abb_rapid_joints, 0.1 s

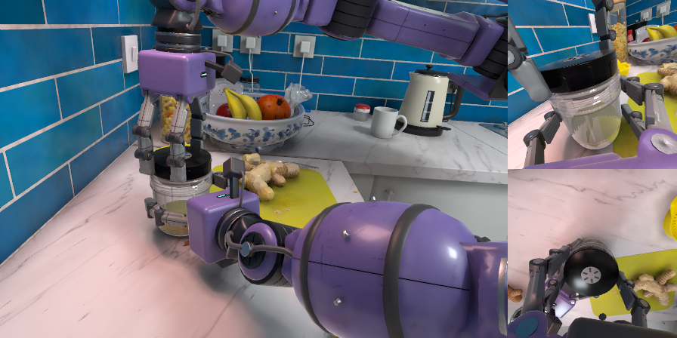R joints 126 22 -88 38 -74 90 -120, 723 76 130, 0 -1 -100, -31 -95 1, 92. L joints 79 69 -74 93 49 15 -154, 722 74 55, 61 -78 -17, -79 -62 -1, 98. Torso joints 434. Camera 605 585 338, 0 -92 -39, -100 -3 7
T_ROB_R: MoveAbsJ [125.6,21.9,-88.3,37.8,-74.3,89.5,-119.7], vmax, fine, tool0;
T_ROB_R: g_MoveTo 92.4;
T_ROB_L: MoveAbsJ [78.9,68.8,-73.8,92.9,49.4,15.0,-153.9], vmax, fine, tool0;
T_ROB_L: g_MoveTo 98.5;
Set_torso [433.8];

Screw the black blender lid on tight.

T_ROB_R: MoveAbsJ [125.7,21.9,-89.0,37.9,-73.5,89.2,-97.7], vmax, fine, tool0;
T_ROB_R: g_MoveTo 83.4;
T_ROB_L: MoveAbsJ [78.8,68.8,-73.5,93.1,49.5,14.4,-154.2], vmax, fine, tool0;
T_ROB_L: g_MoveTo 86.0;
